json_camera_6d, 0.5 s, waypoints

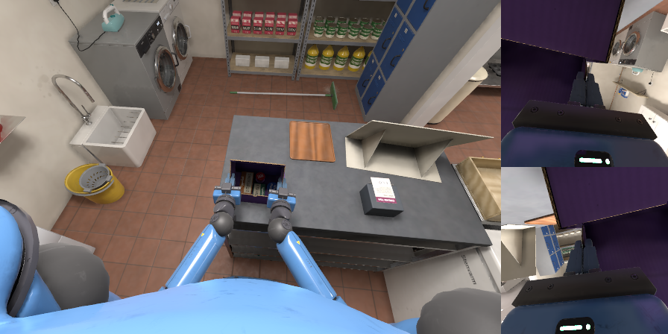R 123 60 820, 14 -61 78, -99 -15 6, 6. L -77 43 833, 6 -61 79, -100 -3 6, 6. Base. Camera 837, 0 -55 -83
{"right": {"position": [0.123, 0.060, 0.820], "rotation": [-0.081, 0.781, 0.619, -0.987, -0.150, 0.060], "gripper": 0.006}, "left": {"position": [-0.077, 0.043, 0.833], "rotation": [0.012, 0.789, 0.614, -0.998, -0.029, 0.056], "gripper": 0.006}, "base": [0.000, 0.000, 0.000]}

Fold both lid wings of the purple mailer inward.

{"right": {"position": [0.125, 0.074, 0.833], "rotation": [-0.018, 0.689, 0.725, -0.994, -0.089, 0.061], "gripper": 0.000}, "left": {"position": [-0.080, 0.056, 0.844], "rotation": [-0.017, 0.691, 0.722, -0.995, -0.086, 0.059], "gripper": 0.000}, "base": [0.000, 0.000, 0.000]}
